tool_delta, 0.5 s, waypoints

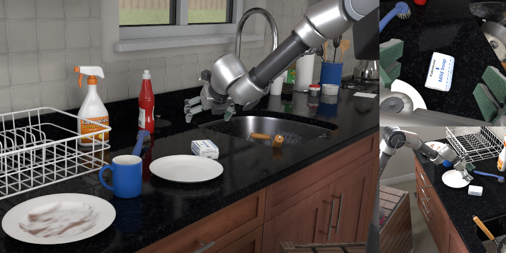R 63 352 1382, -20 67 72, 97 0 26, 112. Camera 498, 1 27 96, 100 -3 0

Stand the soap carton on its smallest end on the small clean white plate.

R456515582502496499494
